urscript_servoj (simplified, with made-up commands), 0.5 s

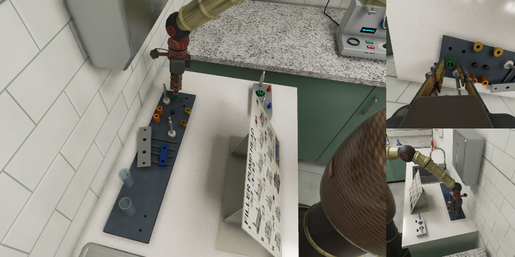R joints 14 57 18 57 5 43 142, 791 -173 65, 9 3 -99, -36 93 0, 36. Torso joints 431. Base. Camera 480 478 779, 21 -56 -81, -94 -33 -1
servoj([0.2439, 0.9930, 0.3191, 0.9904, 0.0822, 0.7499, 2.4739])
rq_move(185)
set_torso([0.431])
set_base([0.000, 0.000, 0.0000])

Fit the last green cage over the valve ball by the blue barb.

servoj([0.2401, 1.0479, 0.3024, 0.9457, 0.0622, 0.7864, 2.5190])
set_base([0.000, 0.000, -0.0001])
